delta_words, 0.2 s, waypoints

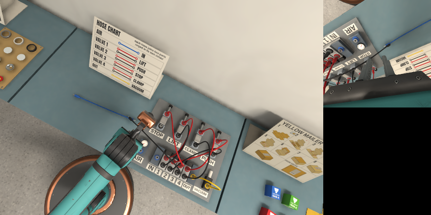R -5 760 107, 13 94 33, -78 -11 61, 30. Base. Camera 961, 16 94 31, 99 -17 0

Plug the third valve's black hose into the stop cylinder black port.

R left 21 down 35 away 44 tipnear 7 ccw 27 tipright 6
